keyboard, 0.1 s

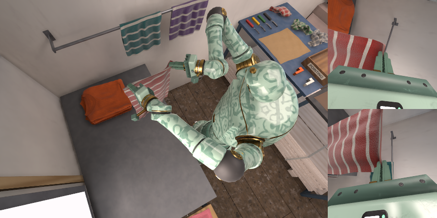R 43 648 482, -92 28 29, -26 -96 9, 3. L -143 647 363, -66 29 69, -19 -96 21, 3. Base. Camera 1996, 1 93 37, 100 -1 0

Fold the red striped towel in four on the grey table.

R> d8 f10 s1 k1 l2 x2 L> d6 f9 w4 k2 e1 l1 x2
